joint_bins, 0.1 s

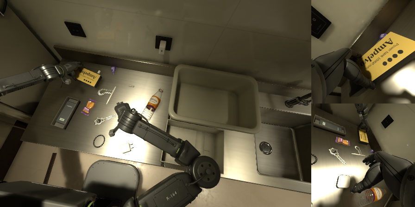R joints 81 59 -82 130 66 -62 36, 443 -120 971, -1 0 -100, 77 64 0, 77, tips 13 -6 104, 17 84 106, 4 84 105, -10 85 102, -23 84 88. L joints 93 38 -120 72 67 -22 43, 689 226 875, 16 -2 -99, -95 26 -16, 77, tips 13 5 105, 18 -85 105, 3 -84 105, -11 -84 102, -24 -89 85. Torso joints 701. Base. Camera 249 -282 1666, 38 2 -92, 16 -99 5

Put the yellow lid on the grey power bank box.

129 128 128 128 129 128 128 246 128 128 128 128 128 128 128 128 128 128 128 128 128 128 128 122 139 143 137 155 116 75 197 128 128 128 128 128 128 128 128 128 128 128 128 128 128 128 127 128 128 128
